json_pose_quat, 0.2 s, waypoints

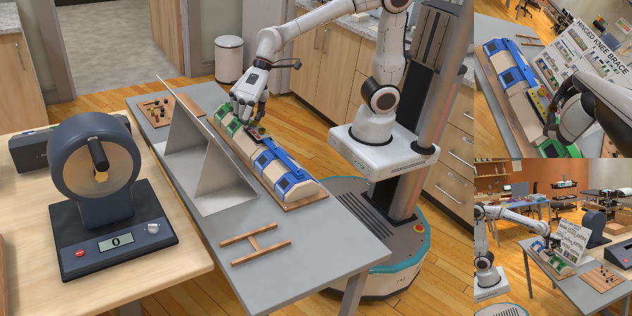R 556 -55 94, 0 0 -100, 84 54 0, 12, tips 24 42 154, 26 87 156, 9 63 99, -14 59 88, -30 58 79. Base. Camera 1107 1013 825, -34 -73 -59, -91 41 2
{"arm": {"position": [0.556, -0.055, 0.094], "rotation": [0.000, 0.482, 0.876, 0.000], "gripper": 0.012, "thumb": [0.024, 0.042, 0.154], "index": [0.026, 0.087, 0.156], "middle": [0.009, 0.063, 0.099], "ring": [-0.014, 0.059, 0.088], "little": [-0.030, 0.058, 0.079]}, "base": [0.000, 0.000, 0.000]}

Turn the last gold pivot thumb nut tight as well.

{"arm": {"rotation": [0.001, 0.482, 0.876, -0.001], "gripper": 0.016, "thumb": [0.018, 0.039, 0.154], "index": [0.031, 0.089, 0.156]}}
